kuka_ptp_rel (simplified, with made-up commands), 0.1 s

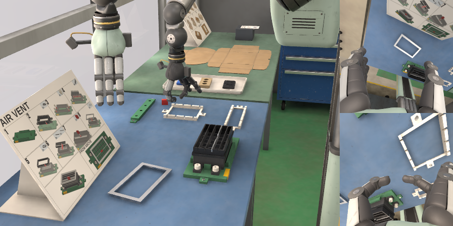R joints 93 27 -124 105 -57 -5 -80, 462 -142 98, -1 1 -100, -41 -91 0, 24, tips 0 -22 129, 23 99 133, 0 20 131, -23 102 129. L joints -36 128 27 111 -66 23 -114, 479 391 325, -1 1 -100, 34 -94 -1, 126, tips 0 76 145, 23 -74 147, 0 -74 147, -23 -74 147. Torso joints 897. Base. Camera 56 1328 679, 26 -89 -38, -96 -28 -2

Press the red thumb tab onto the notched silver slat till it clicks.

R: PTP_REL {A1 -0.69, A2 1.38, A3 0.36, A4 -2.95, A5 0.00, A6 0.94, A7 -8.74}
L: PTP_REL {A1 0.06, A2 -0.01, A3 -0.01, A4 0.04, A5 -0.02, A6 0.01, A7 0.01}
